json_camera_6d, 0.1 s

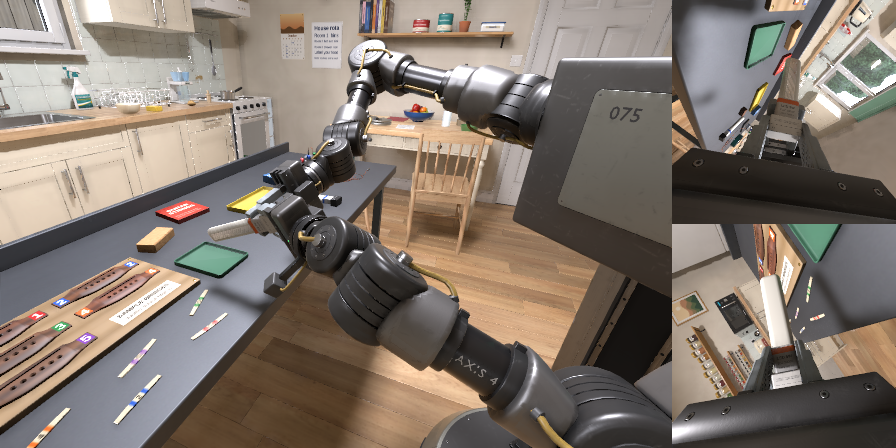R -139 -5 582, -67 62 -41, 41 77 49, 31. L -111 -6 560, -59 -20 79, -41 -77 -49, 39. Camera 401, 2 -90 -44
{"right": {"position": [-0.139, -0.005, 0.582], "rotation": [-0.618, -0.160, 0.770, 0.410, 0.770, 0.489], "gripper": 0.031}, "left": {"position": [-0.111, -0.006, 0.560], "rotation": [-0.702, 0.609, -0.370, -0.407, -0.768, -0.494], "gripper": 0.039}}

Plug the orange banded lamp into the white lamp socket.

{"right": {"position": [-0.138, -0.005, 0.581], "rotation": [-0.612, -0.164, 0.774, 0.410, 0.771, 0.488], "gripper": 0.000}, "left": {"position": [-0.108, -0.007, 0.560], "rotation": [-0.701, 0.609, -0.370, -0.407, -0.768, -0.494], "gripper": 0.057}}
